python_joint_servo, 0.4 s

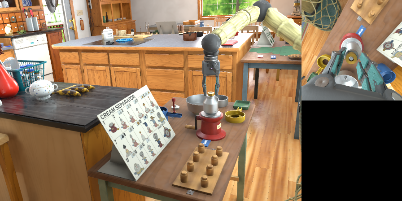R joints 125 35 67 120 -67 -76 -35, 589 -52 237, 0 -1 -100, 93 36 0, 42. Torso joints 528. Base. Camera 206 1205 668, 47 -82 -34, -88 -48 -7
arm.servo_j([2.174, 0.618, 1.167, 2.100, -1.164, -1.325, -0.604])
arm.gripper.move(0.042)
torso.move(0.528)
base.move(0.000, 0.000, 0.000)

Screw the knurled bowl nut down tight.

arm.servo_j([2.102, 0.643, 1.250, 2.106, -1.207, -1.380, -1.317])
arm.gripper.move(0.002)
